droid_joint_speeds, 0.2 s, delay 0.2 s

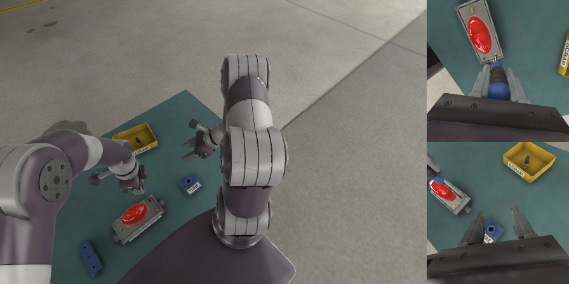R joints 41 12 57 100 84 47 14, 385 -257 179, 51 52 -69, 72 -70 1, 50. L joints -38 24 31 93 -4 31 -77, 377 -48 190, 5 2 -100, 88 -48 3, 30. Torso joints 869. Base. Camera -5 -50 854, 43 -38 -82, -66 -75 0

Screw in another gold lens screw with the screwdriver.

[0.00, -0.01, 0.01, 0.01, 0.00, 0.00, -0.01, 0.46, 0.00, -0.06, -0.03, 0.03, 0.02, 0.07, -0.11, 0.78, 0.000, 0.000, 0.000, 0.00]
